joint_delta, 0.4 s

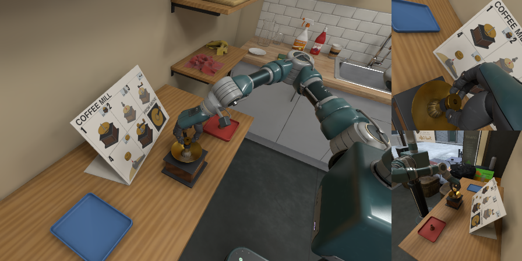R joints 104 52 -100 118 -107 57 -140, 518 -76 169, 3 -3 -100, 84 55 0, 22, tips 14 27 124, 23 65 125, 6 64 125, -10 43 56, -22 41 51. Torso joints 708. Base. Camera 295 365 675, 30 -67 -68, -87 -48 9

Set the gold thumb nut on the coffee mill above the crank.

R507449497524404638787485t501514496i499494498m501493498r500500500l501500501 B500500500
